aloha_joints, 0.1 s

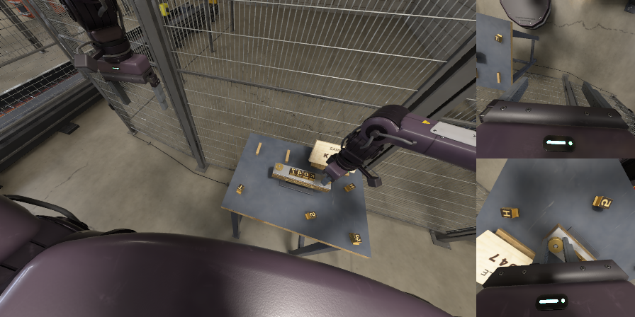R joints 99 55 -112 105 -74 1 98, 460 -266 82, 1 0 -100, -65 76 0, 27. L joints -21 137 27 99 -80 42 123, 462 355 337, 0 0 -100, 0 100 0, 110. Torso joints 771. Base. Camera 127 14 621, 56 11 -82, 19 -98 0
[-0.362, 2.391, 0.472, 1.723, -1.393, 0.736, 2.141, 1.00, 1.726, 0.958, -1.955, 1.833, -1.291, 0.013, 1.719, 0.25, 0.771, 0.000, 0.000, 0.000]

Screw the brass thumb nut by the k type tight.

[-0.362, 2.390, 0.472, 1.723, -1.392, 0.736, 2.141, 1.00, 1.726, 0.956, -1.954, 1.829, -1.294, 0.016, 1.733, 0.40, 0.771, 0.000, 0.000, 0.000]
